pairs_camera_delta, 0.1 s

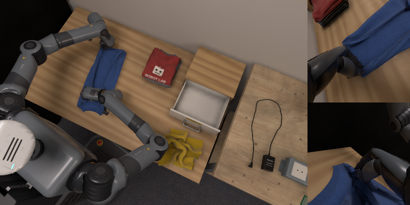R -386 -27 1223, -48 14 87, -84 -37 -40, 0, tips 16 36 123, 24 52 125, 6 51 126, -13 48 121. L -307 -343 1334, -46 16 88, -85 -37 -37, 0, tips 15 -36 125, 24 -50 125, 6 -51 126, -13 -47 121. Base. Camera 1196, 0 -30 -95

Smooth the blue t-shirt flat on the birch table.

R: position x=+7 y=+1 z=+1 rotation rx=+0.1 ry=+0.0 rz=+0.0 thumb thumb_x=+4 thumb_y=+28 thumb_z=-12 index index_x=-1 index_y=-16 index_z=-8 middle middle_x=+0 middle_y=-11 middle_z=-6 ring ring_x=+0 ring_y=+1 ring_z=+0 | L: position x=+5 y=+2 z=-1 rotation rx=+0.0 ry=+0.0 rz=+0.1 thumb thumb_x=+6 thumb_y=-33 thumb_z=-15 index index_x=-2 index_y=+17 index_z=-7 middle middle_x=+0 middle_y=+12 middle_z=-6 ring ring_x=+0 ring_y=+0 ring_z=+0 | base forward=+0 left=+0 turn_left=+0.0
